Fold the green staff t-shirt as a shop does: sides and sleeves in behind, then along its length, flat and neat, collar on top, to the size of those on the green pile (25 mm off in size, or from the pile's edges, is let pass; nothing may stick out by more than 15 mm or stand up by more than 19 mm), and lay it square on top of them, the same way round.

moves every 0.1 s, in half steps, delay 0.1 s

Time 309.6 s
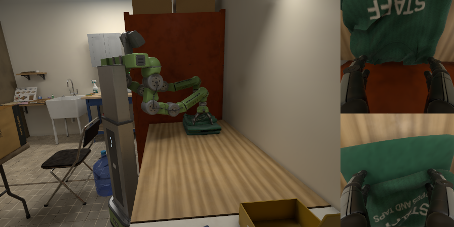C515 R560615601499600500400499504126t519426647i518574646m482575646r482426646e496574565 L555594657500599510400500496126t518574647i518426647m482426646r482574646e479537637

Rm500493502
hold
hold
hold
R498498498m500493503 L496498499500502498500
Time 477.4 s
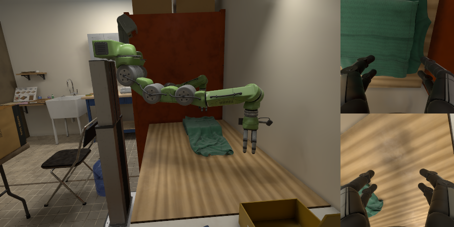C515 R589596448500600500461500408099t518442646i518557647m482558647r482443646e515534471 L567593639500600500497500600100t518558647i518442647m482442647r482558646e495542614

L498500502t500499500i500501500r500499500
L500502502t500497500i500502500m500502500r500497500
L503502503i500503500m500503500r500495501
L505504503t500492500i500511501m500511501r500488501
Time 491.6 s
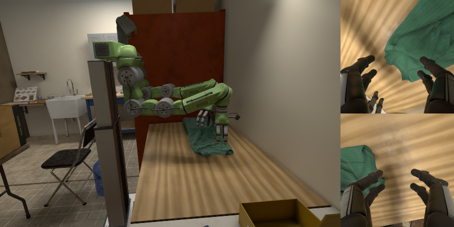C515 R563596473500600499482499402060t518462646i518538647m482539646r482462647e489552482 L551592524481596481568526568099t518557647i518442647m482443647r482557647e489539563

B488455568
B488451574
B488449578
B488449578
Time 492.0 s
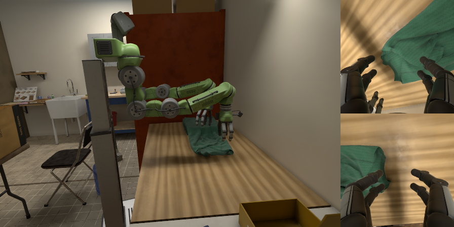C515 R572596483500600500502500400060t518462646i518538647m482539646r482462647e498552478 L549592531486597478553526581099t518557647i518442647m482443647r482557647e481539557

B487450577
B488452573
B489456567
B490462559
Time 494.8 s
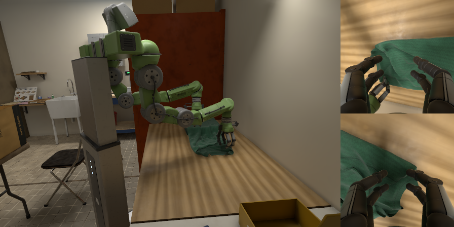C515 R580624507499600500538500407041t518471646i518528646m482528646r482472646e510566475 L539597539498597475508526596064t518541646i518461647m482462646r482539647e464545542

R496526499 L493502496t500495500i500505500r500495500
R498522502 L493502496500496500500t500495500i500504500m500503500r500496500
R498514500 Lt500498500i500504500m500503500r500496500
R498508500 L496500499t500493499i500511498m500511498r500489498
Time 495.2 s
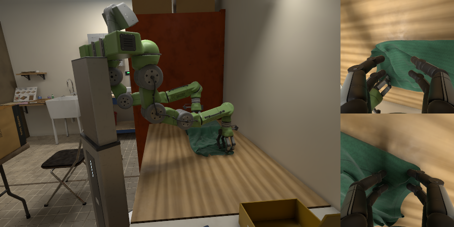C515 R580629508500600500538500407043t518470646i518529646m482529646r482470646e510568475 L539597538499597474505526596053t518535646i518466647m482466646r482534647e463545542

R496506499 Lt500498500i500501500m500501500r500499500
Ri500502501
Ri500503501r500500501 Lr500505501
hold
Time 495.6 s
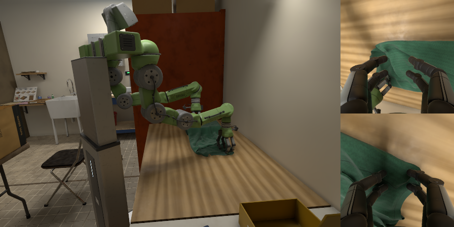C515 R580630508500600500538500407042t518470646i518529646m482529646r482470646e510568475 L538597538499597474505526596048t518532646i518468647m482468646r482532646e463545542

Rt500502500i500500501m500499500r500502501
Rt500504499i500495499m500494499r500505499
R496504501t500510498i500487497m500486497r500513497
R495504503t500516495i500477493m500477493r500523492
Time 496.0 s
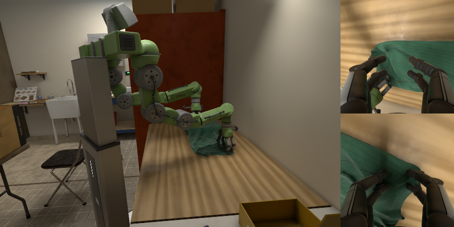C515 R580630508500600500538500407035t518474646i518525645m482525645r482474646e510568475 L538598538499597474505526596049t518532646i518467647m482468646r482533647e463545542

Rt500521493i500471489m500472489r500529489
R493500503t500516495i500479492m500480492r500522492
R493498503t500507499i500492499m500492499r500508499
R495496503t500502501i500500502m500497501r500503501
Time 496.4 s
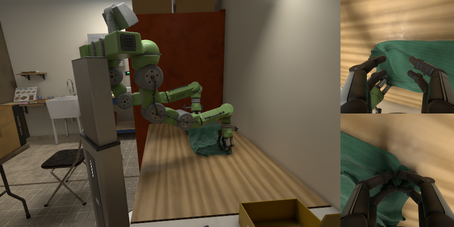C515 R579630508500600500538500407002t518488642i518506640m482509641r482491641e509568476 L539598538499597474505526596049t518532646i518467647m482468646r482533647e463545542

R495496503t500500501i500501502m500498501r500501501
R495498505t500498502i500504503m500501502r500498502
Rt500496503i500507504m500505503r500495503
R497498503t500495503i500510504m500508503r500492504
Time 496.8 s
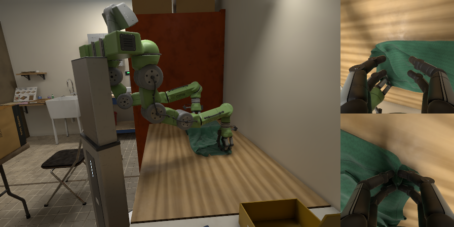C515 R579630509500600500538500407007t518487644i518510644m482511644r482489644e509568476 L539598538499597474505526596049t518532646i518467647m482468646r482533647e463545542

R495500503t500497502i500506503m500505502r500495503
R495500505t500500501i500498500m500497500r500501500
Rt500505498i500491497m500490497r500508497
R495502503t500509496i500484494m500483493r500515494
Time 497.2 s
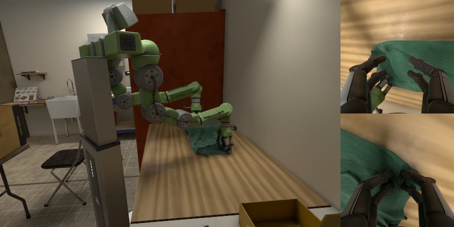C515 R579630510500600500538500407009t518487646i518512645m482512645r482488645e509568476 L538597538499597474505526596049t518532646i518467647m482468646r482533647e463545542

R495502503t500513494i500480491m500480490r500519491
R495500503t500513494i500482491m500481490r500519491
R495498503t500515493i500479489m500477488r500522489
R495498503t500518491i500475485m500473484r500526485
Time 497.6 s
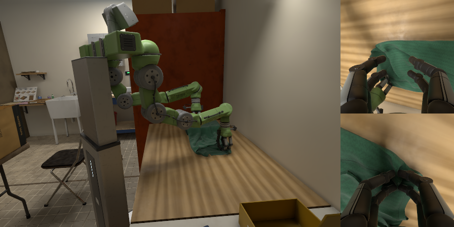C515 R578630511500600500538500407001t518490644i518507643m482509644r482492644e509568476 L539598538499597474505526596049t518532646i518467647m482468646r482533647e463545542

R497500505i500474484m500472483r500527484
R497500505t500518490i500473484m500471483
Rr500527484
R496498501
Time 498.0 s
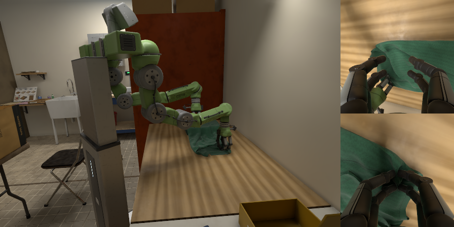C515 R578630511500600500538500407000t518490644i518507643m482508644r482492644e509568477 L539598538499597474505526596049t518532646i518467647m482468646r482533647e463545542

Rt500519490
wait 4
Rr500528484
hold
hold
hold
R498498502502500500500 L497502495
L496504489502498500500
R498496500504502501500 L496510479504498499500
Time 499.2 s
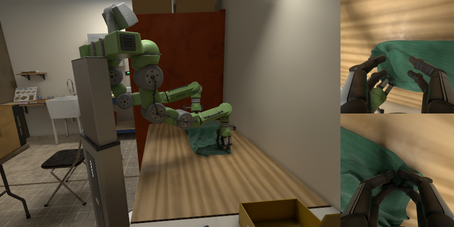C515 R578630512500600501538501407000t518490644i518507644m482508644r482492644e509568477 L538598537499597475505525597049t518532646i518467647m482468646r482533647e463546541

R500494498506504501500 L497514469506498499500i500502500m500501500r500498500
R500492498508506502500 L496520460506498499500i500501500m500500501r500499500
R502490498510506502500 L497524456508496500500m500501500
R502490498510504502500 L495530456508496500500
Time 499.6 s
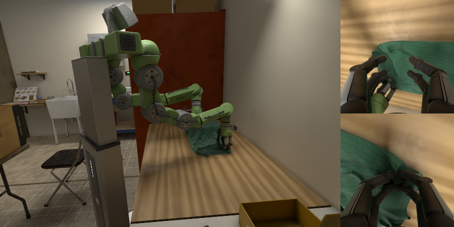C515 R579629512498600506534506406000t518490644i518507643m482508644r482492644e509568475 L538603530499598479503521598048t518532646i518468647m482468647r482532647e462549537

R502488500509504504500 L497530458508496500500
R500488500509506504500 L494532460508496500500t500499500
R500490500512506503500 L496532462509498498500
R500492498512506503500r500528483 L495532464511498498500
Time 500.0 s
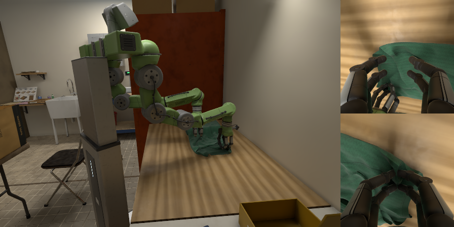C515 R579627512496599513530514406000t518490644i518506643m482508644r482492644e510568474 L538609521500599486500514599048t518532646i518468647m482469646r482532647e461553532

R500490498509506504500 L495532466513496499500i500501500
R502488498509506504500 L497534469513496499500r500499500
R502490500510504502500 L496536471512496501500
R500492500510504502500 L497532477510496500500
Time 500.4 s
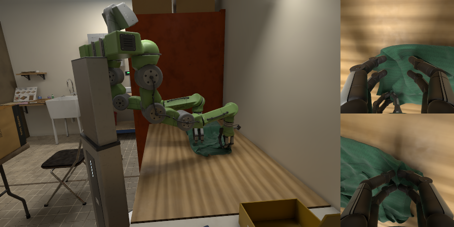C515 R580625512495598521526521406000t518490644i518506643m482508644r482492644e511568472 L538617515500600495498505600047t518532646i518469647m482469646r482531647e461555527

R498494500508504502500 L496526481508498500500
R498494500506504501500 L496518489506498499500
L497510493
R498496500 L497504497
